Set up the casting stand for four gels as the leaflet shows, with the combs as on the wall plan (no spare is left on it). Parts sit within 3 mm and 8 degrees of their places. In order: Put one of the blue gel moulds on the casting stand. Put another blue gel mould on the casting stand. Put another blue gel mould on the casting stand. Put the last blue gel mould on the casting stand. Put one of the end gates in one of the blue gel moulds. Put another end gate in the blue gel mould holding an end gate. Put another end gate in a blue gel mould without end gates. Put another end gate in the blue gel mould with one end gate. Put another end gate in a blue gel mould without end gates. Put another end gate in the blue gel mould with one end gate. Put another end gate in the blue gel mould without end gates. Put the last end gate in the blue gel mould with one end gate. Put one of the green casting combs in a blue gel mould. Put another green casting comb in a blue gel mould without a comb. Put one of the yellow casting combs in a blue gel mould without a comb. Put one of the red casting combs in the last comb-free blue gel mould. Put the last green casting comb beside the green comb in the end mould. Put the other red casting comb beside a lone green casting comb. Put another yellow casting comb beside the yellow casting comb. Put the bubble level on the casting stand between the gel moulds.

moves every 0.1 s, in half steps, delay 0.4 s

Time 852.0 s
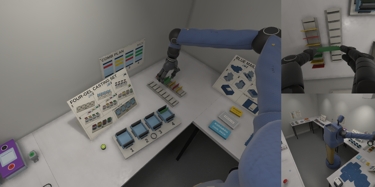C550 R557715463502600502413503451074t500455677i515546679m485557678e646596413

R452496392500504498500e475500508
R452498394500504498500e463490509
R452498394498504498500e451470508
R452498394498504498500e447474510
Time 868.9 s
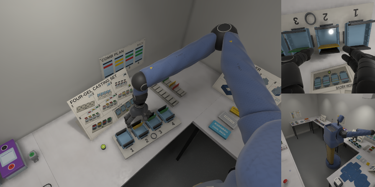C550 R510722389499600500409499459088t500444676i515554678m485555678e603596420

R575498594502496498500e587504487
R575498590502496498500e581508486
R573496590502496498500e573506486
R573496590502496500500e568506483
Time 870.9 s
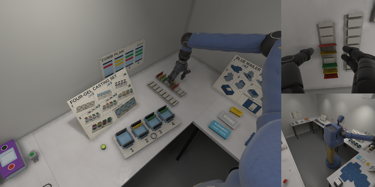C550 R582727479500600499415499447088t500444676i515554678m485555678e655599410

hold
hold
hold
hold
R498496496
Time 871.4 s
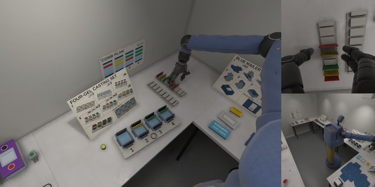C550 R582729479500600500415500447088t500444676i515554678m485555678e655600410

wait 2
R500508496t500498500i500502500m500502500e498522504
R500522496t500497500i500503500m500503500e502538504
R500530498
R498530498
R498524496
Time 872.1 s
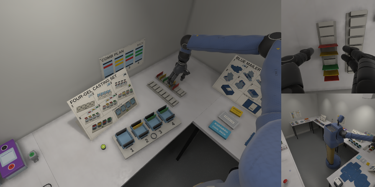C550 R582729479500600500415500447088t500444676i515555678m485555678e656601410

R500514496
R500504498
hold
hold
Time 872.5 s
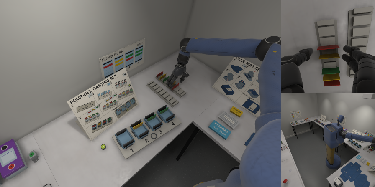C550 R582736479500600499415500447093t500441676i515557678m485557678e655606411

hold
Rt500513500i500488500
hold
Rt500510500i500488500
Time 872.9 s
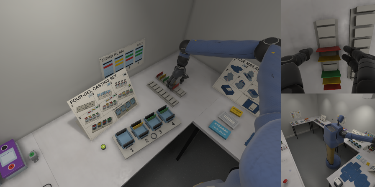C550 R582738479500600500415500447094t500441676i515557678m485557678e655607411

Ri500490500
Rt500503500i500490500
Rt500505500i500490500
Rt500507500i500489499
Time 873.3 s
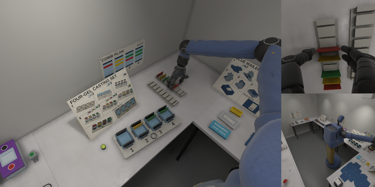C550 R582738479500600500415500447077t500452677i515547678m485557678e655607411

Rt500509499i500487498
Rt500511499
Rt500512498
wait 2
R498474496
R498448496
R495418492
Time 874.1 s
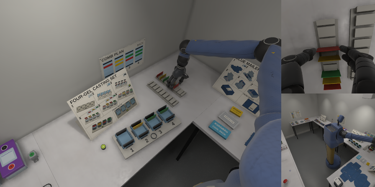C550 R582738479500600500415500447075t500453677i515544678m485557678e655607411

R485402483e507462492
R461416457500502498500e494464498
R437444431e486478503
R422470416500502498500e477490508
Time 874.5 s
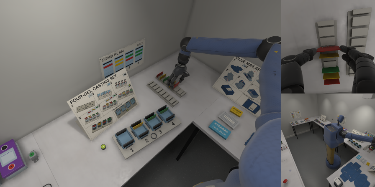C550 R582728478500600500415500447075t500454677i515545678m485557678e658603409

R421490412500504498500e471498512
R419498409e461498515
R421498410500502498500e457498517
R421496410500504498500e450500518
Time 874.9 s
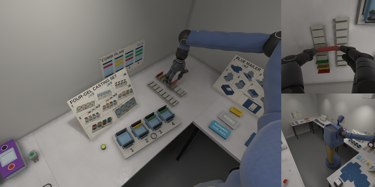C550 R570715465501600501414501448075t500454677i515545678m485557678e657597409

R421498408e446500518
R419498409498502500500e442498518
R419496409498502500500e438496517
R419496409500504500500e426486516
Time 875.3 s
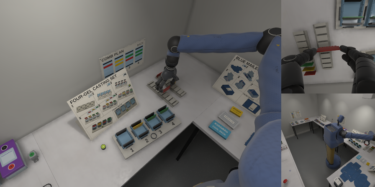C550 R552715445503600502413503451075t500454677i515545678m485557678e647596412

R421496410500504500500e415466511
R421496410e411472509
R421496410500502500500e413490509
R421498410500504500500e411502509
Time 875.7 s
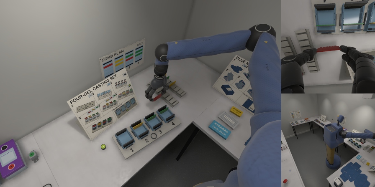C550 R532715423503600502412504453075t500454677i515545678m485557678e632593416

R421498410498504498500e403504506
R421498412e402502502
R419496411500502500500
R423498410500504500500
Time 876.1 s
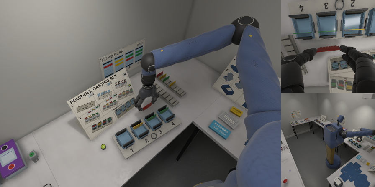C550 R516715406504600503411505455075t500454677i515545678m485557678e610588418

R423500410500504500500e397500488
R425506414e388474475
R432518422500502500500e396484474
R454538446e429520486
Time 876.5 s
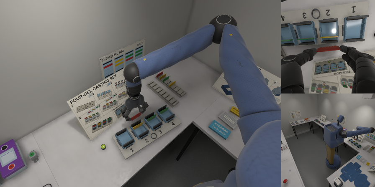C550 R496716384506600503410506458075t500454677i515545678m485557678e587588418

R478552472e464540499
R494546494
R500532498
R500514498
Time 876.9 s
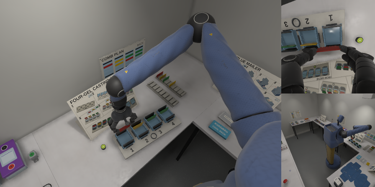C550 R484721370507600503409508459075t500454677i515545678m485557678e563587412

hold
hold
hold
hold
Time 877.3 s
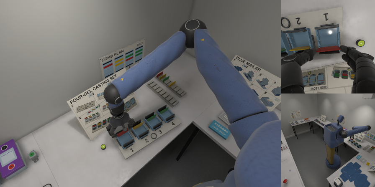C550 R483729370506600503409507459075t500454677i515545678m485557678e561592413

hold
R502498498
hold
hold
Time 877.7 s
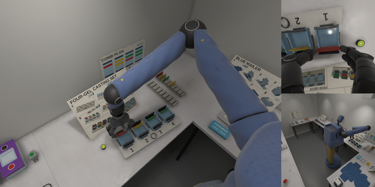C550 R483729370506600503409507459075t500454677i515545678m485557678e561592413

hold
R500500496
R498504494
R499506492502500500500
R500506494
R498504496
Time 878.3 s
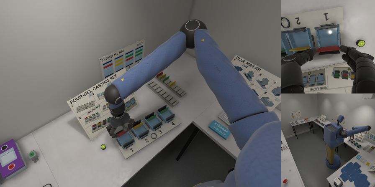C550 R483729370506600503409507459075t500454677i515545678m485557678e561592413

hold
R498500498
R498502498498500502500
R500506498498500504500
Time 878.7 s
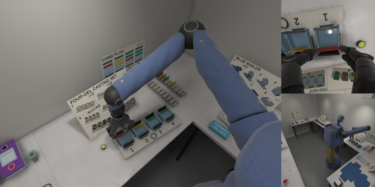C550 R483731369506600504409507459075t500454677i515545678m485557678e560594413

R502506498495500508500
R502508498495500510500
R504508500496500506500
R502508498498500504500
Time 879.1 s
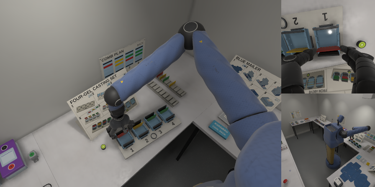C550 R483731369505600503409506459075t500454677i515545678m485557678e562595414

hold
hold
hold
Rt500501500i500494500
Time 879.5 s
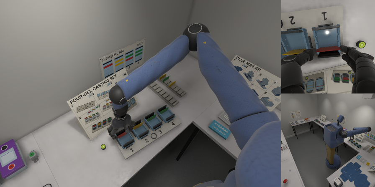C550 R484734369500600499409499459075t500454677i515545678m485557678e567598416

Rt500501500i500497500
Rt500500499i500500499
Rt500499500i500501500m500502500
Rt500498500i500503500m500504500
Rt500496500i500504500m500505500
Rt500492500i500508500m500504500
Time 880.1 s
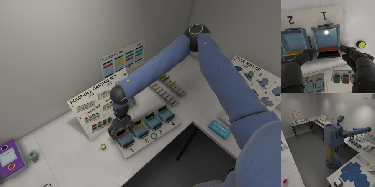C550 R484734369499600499409499459077t500452676i515546678m485557678e568598416

Rm500501500
Rt500496500m500497500
R498482498m500495500
R500462498m500493500
R509442513e528460500
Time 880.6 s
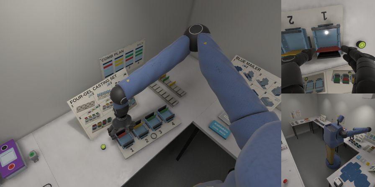C550 R484734369499600499409499459090t500445676i515553679m485562678e568598416

R523430534e552448502
R539444561e572462506
R552474582500498498500e589486513
R559492595500496498500e589498511
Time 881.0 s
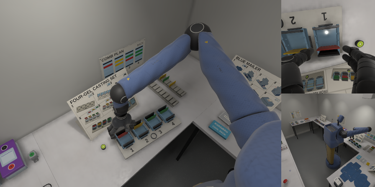C550 R485727371499600500409499459089t500444676i515555679m485556678e571593416

R561498597e588500509
R559498595500498500500e584500505
R559498595502496500500e578502502
R559496595502496498500e572506502
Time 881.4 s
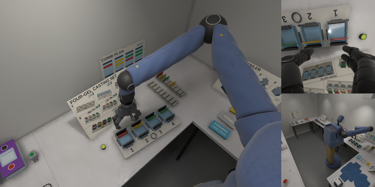C550 R494719385499600499409499458088t500444676i515555679m485555678e589587418

R561496595e566504499
R561498595502498498500e560502497
R561498595502496500500e559502495
R559498595e548508496
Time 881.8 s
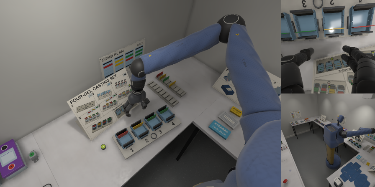C550 R509719410499600499411499455088t500444676i515555679m485555678e607587418

R559496595502498498500e544504495
R559496595502496498500e539504495
R559496595e536514497
R561498595502498498500e538536501
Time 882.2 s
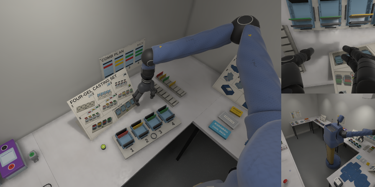C550 R521720429499600499412499453088t500444676i515555679m485555678e620587417

R561498595502498498500
R561498597502498500500
R559496595502496500500
R559496593e496506502
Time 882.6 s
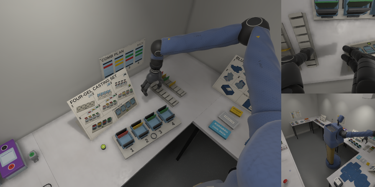C550 R535719451500600499413499451088t500444676i515555679m485555678e629591416

R559496595504498498500
R557498593504496498500e489528507
R555506587e483540511
R545520570
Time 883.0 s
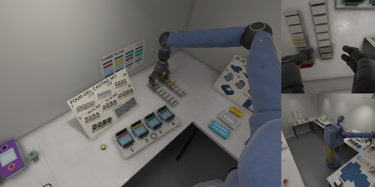C550 R549720473499600498414499449088t500444676i515555679m485555678e632593416

R530534547
R514536521
R504530504
R498518496
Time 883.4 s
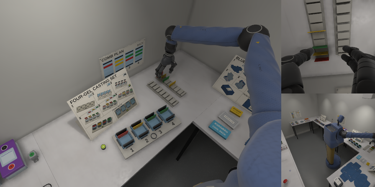C550 R561721494500600499415499447088t500444676i515555679m485555678e630598417

hold
hold
hold
hold
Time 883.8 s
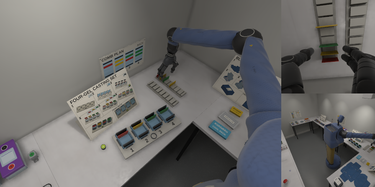C550 R565729499500600500415500447088t500444676i515555679m485555678e628603418

hold
R498494496
hold
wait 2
R500508496t500497501i500503500m500503500
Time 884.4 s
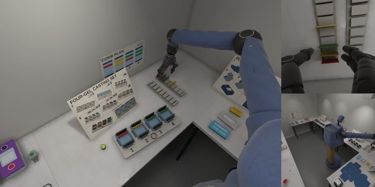C550 R564729499500600500415500447088t500444676i515555679m485555678e628603418

R498522496
R498528498500498500500t500497500
R500530498
R500524498e494536504
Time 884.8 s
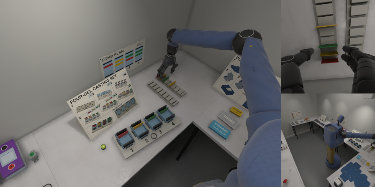C550 R564730499500600500415500447089t500443677i515555679m485555678e628603418

R500514496e494534504
Re494524502
R498496498
hold
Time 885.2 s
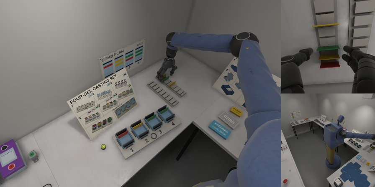C550 R564737499500600500415500447094t500441677i515557679m485557678e627608419

hold
hold
hold
Rt500513500i500487500
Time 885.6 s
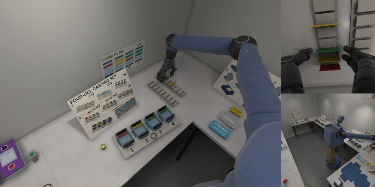C550 R564738499500600500415500447094t500441677i515557679m485557678e628610419

hold
Ri500487500
Rt500504500i500490500
Rt500504500i500488499
Rt500506499i500487498
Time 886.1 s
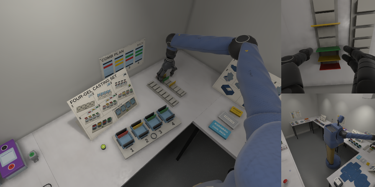C550 R564738499500600500415500447085t500447677i515551679m485557678e628610419

Rt500509499i500487498
Rt500512499i500487498
Rt500514498
Rt500515498
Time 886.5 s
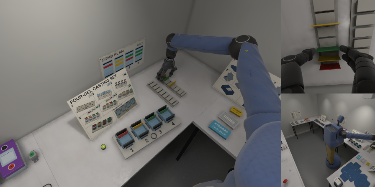C550 R564738499500600500415500447076t500451677i515543679m485557678e628610419

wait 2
R500476496
R498450496
R499422492
R500408480500502498500
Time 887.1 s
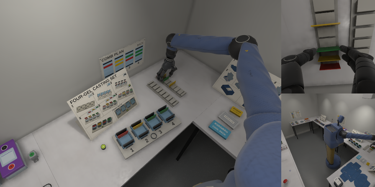C550 R564738499500600500415500447075t500454677i515545679m485557678e628610419

R496418448500504498500e529458488
R489440415500504498500
R488468395500504498500
R489488387498504498500
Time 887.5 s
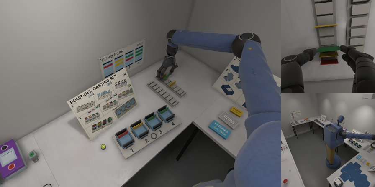C550 R564726498500600501415500447075t500455677i515545679m485557678e632603417

R487498385498506498500
R487500385500506498500e529500490
R487498383498504498500
R487496381498504498500
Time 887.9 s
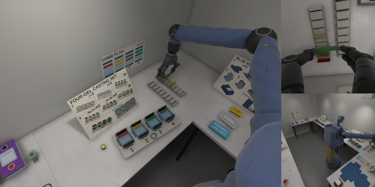C550 R562715476501600502413502450075t500455677i515545679m485557678e645598413

R487498383498504498500
R487500383498504498500e508504497
R487500381498506498500e502498498
R487502385498506498500e494500502
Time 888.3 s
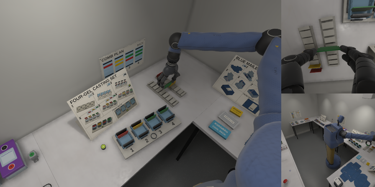C550 R559715451503600503412504454074t500455677i515545679m485557678e652597410

R487510391498504498500e480484504
R488524403498504498500e477484506
R493540435e479512508
R499554468e487528509
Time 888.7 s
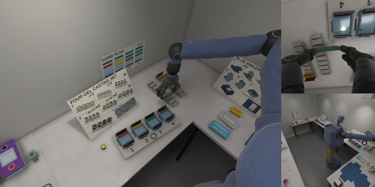C550 R556715426505600504410506457074t500455677i515545679m485557678e653597410

R499546488
R500530496
R500512496
hold
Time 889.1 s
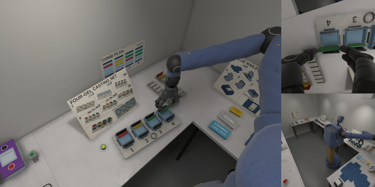C550 R555724412506600503409507459074t500455677i515545679m485557678e648597412

hold
hold
hold
R498502498502500500500
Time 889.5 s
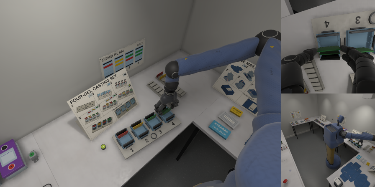C550 R555729411506600503409507459074t500455677i515545679m485557678e647599412

R498506498
R498504498502500498500
R498502498
R498502496
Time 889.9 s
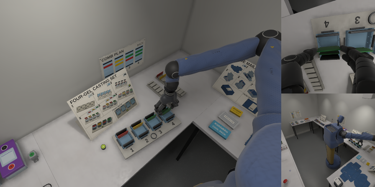C550 R555729411506600503409507459074t500455677i515545679m485557678e647599413

R498502496
R498502496500500502500
R500504498498500504500
R502506498496500506500
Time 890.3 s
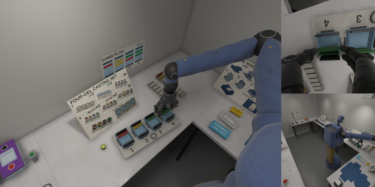C550 R555730411507600504409508459074t500455677i515545679m485557678e646600413

R502506500495500508500
R502506500495500508500
R502508498498500506500
hold
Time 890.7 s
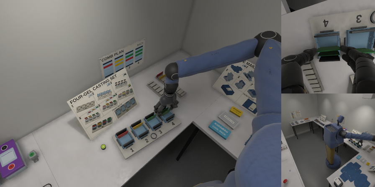C550 R555732411504600502409505459074t500455677i515545679m485557678e649601412

R498500498
R498498498
hold
Rt500499500i500493499
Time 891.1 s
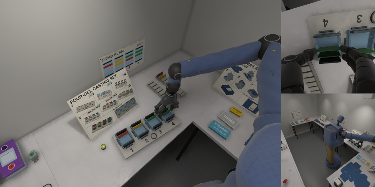C550 R555734412500600500409500459074t500455677i515545679m485557678e653604411

Ri500497500
Ri500501500
Rt500501500i500502500m500502500
Rt500499500i500503500m500504500
Rt500497500i500504500m500505500
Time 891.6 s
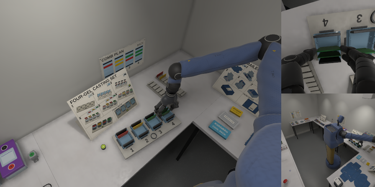C550 R555734412500600500409500459076t500453677i515545679m485557678e653604411

Rt500491500i500508500m500505500
Ri500506500m500501500
Rt500495500m500497500
R500482496i500501499m500495500
R500460498m500494500
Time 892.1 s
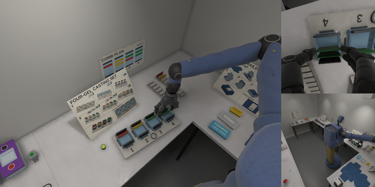C550 R555734412500600500409500459083t500450677i515549679m485561678e653604411

R499438516m500495500e513472491
R497426540e511464491
R497442570498498500500e502476494
R496472598498496498500e490492503
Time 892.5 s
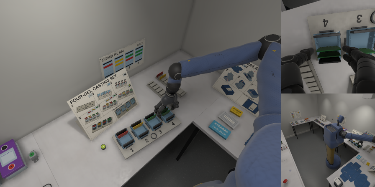C550 R555732412500600500409500459090t500444677i515554678m485559678e654602410

R497492612500496498500e479498508
R495498614502496500500e473498510
R495498612502494500500e469500512
R497496612e459502515
